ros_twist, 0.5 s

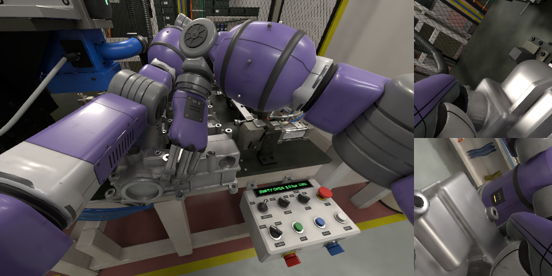R 330 177 1053, -23 38 -90, -80 -60 -5, 33, tips 17 36 122, 22 84 126, 5 84 128, -13 84 121. L 682 433 1065, -26 26 -93, -80 -59 6, 58, tips 17 -20 126, 22 -92 125, 5 -92 126, -12 -93 122. Base. Head 26 39. Camera 179 38 1278, 70 34 -63, 43 -90 0

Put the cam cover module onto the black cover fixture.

right_twist: {linear: {x: 0.000, y: 0.000, z: 0.000}, angular: {x: 0.00, y: 0.00, z: 0.00}}
right_gripper: {position: 0.018}
right_thumb: {thumb_x: 0.000, thumb_y: 0.000, thumb_z: 0.000}
right_index: {index_x: 0.000, index_y: 0.000, index_z: 0.000}
right_middle: {middle_x: 0.000, middle_y: 0.000, middle_z: 0.000}
right_ring: {ring_x: 0.000, ring_y: 0.000, ring_z: 0.000}
left_twist: {linear: {x: 0.000, y: 0.000, z: 0.000}, angular: {x: 0.00, y: 0.00, z: 0.00}}
left_gripper: {position: 0.043}
left_thumb: {thumb_x: 0.000, thumb_y: 0.000, thumb_z: 0.000}
left_index: {index_x: 0.000, index_y: 0.000, index_z: 0.000}
left_middle: {middle_x: 0.000, middle_y: 0.000, middle_z: 0.000}
left_ring: {ring_x: 0.000, ring_y: 0.000, ring_z: 0.000}
cmd_vel: {linear: {x: 0.174, y: 0.140}, angular: {z: -0.005}}
head: {pan: 0.00, tilt: 0.00}
